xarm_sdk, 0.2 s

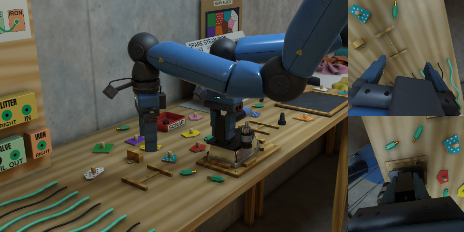R 453 214 107, -1 0 -100, 98 20 -1, 34. L 488 442 142, 0 0 -100, -88 48 0, 94. Base. Camera -308 1007 536, 73 -60 -33, -64 -77 -2
right.set_servo_cartesian([453.3, 213.6, 106.7, -179.6, -0.2, 101.4])
right.set_gripper_position(306)
left.set_servo_cartesian([488.1, 442.0, 141.6, 180.0, -0.1, -118.4])
left.set_gripper_position(848)
base.move(0.0, 0.0, 0.0)

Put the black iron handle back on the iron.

right.set_servo_cartesian([452.5, 213.5, 101.8, -179.5, -0.1, 101.4])
right.set_gripper_position(219)
left.set_servo_cartesian([487.8, 441.9, 141.8, 180.0, -0.1, -118.4])
base.move(-0.1, 0.0, 0.0)
